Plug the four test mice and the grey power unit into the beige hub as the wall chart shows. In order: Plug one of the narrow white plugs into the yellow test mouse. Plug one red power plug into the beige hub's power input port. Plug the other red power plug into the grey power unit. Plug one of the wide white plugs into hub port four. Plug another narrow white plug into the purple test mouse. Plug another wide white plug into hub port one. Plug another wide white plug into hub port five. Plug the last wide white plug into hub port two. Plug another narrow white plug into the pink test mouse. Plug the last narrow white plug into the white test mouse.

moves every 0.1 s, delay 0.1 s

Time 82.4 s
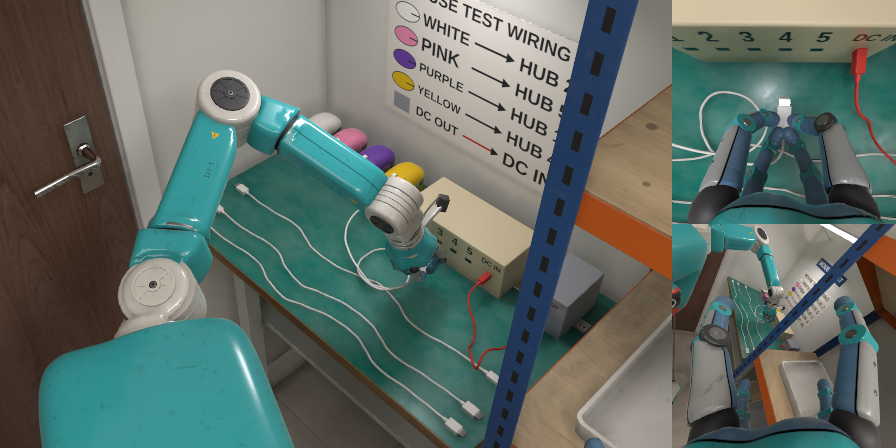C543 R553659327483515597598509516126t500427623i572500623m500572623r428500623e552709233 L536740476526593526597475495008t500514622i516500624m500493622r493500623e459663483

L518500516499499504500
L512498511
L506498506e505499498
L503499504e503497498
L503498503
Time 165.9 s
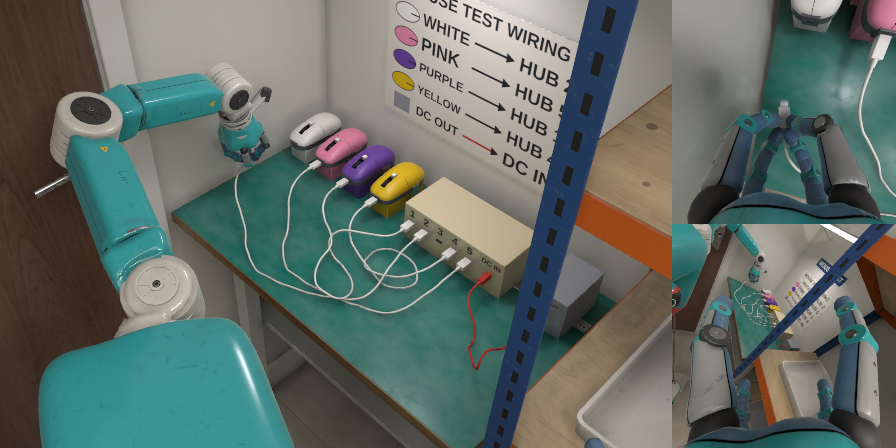C543 R553659327483515597598509515126t500427623i572500623m500572623r428500623e552709233 L455735548509595530598487513006t500512623i514500623m500492622r493500622e406667477

L505508509499512492500t500473479i463500467m500534467r534500466
L503505506499508493500i462500466m500535466r535500466
L501502503500504496500t500472478i461500465m500535465r536500464
L500500500t500471477i461500463m500536463r536500463
Lt500471476i460500462m500537462r537500461
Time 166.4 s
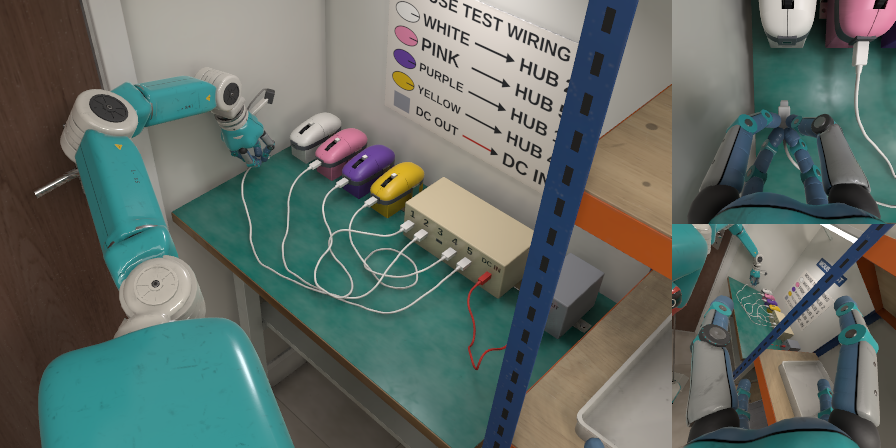C543 R553659327483515597598509515126t500427623i572500623m500572623r428500623e552709233 L458739552526593525597475494006t500512623i514500623m500492622r493500622e410668479

Lt500470475i460500460m500537460r537500460
L501499501i459500459m500538459r538500458
L506500506498500501500t500469474i459500458m500538458
L513501511496501503500t500468473i458500457m500538457r539500456
L518501516496501503500t500468472i458500455m500539455r539500455
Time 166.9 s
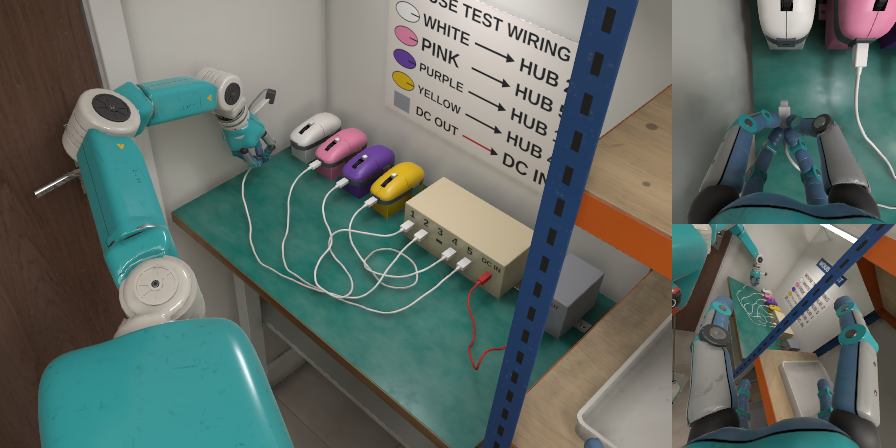C543 R553659327483515598598509516126t500427623i572500623m500572623r428500623e552709233 L459740553526594524597475495006t500512623i514500623m500493622r493500622e412668480

L520501518496500503500t500467471i457500454m500539454r539500453e543506514
L518500515497500502500t500467470i457500453m500540453r540500452
L513501511i457500451m500540451r540500450
L508498507t500466469i456500450m500540450
L504498504t500466468i456500449m500540449r541500448
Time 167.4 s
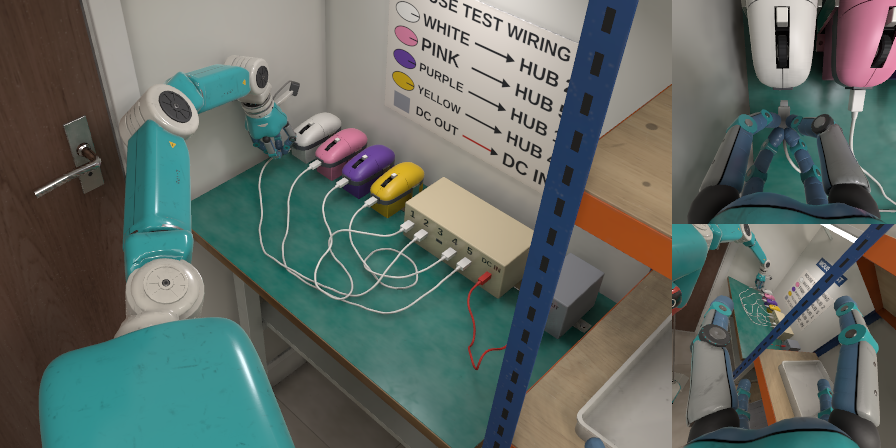C543 R553659327483515597598509515126t500427623i572500623m500572623r428500623e552709233 L469741561522596518598479495006t500512622i514500623m500493622r493500622e432670486

L503499503t500465467i456500447m500541447r541500447
L503499503
L502499503500500501500
L504499503
hold
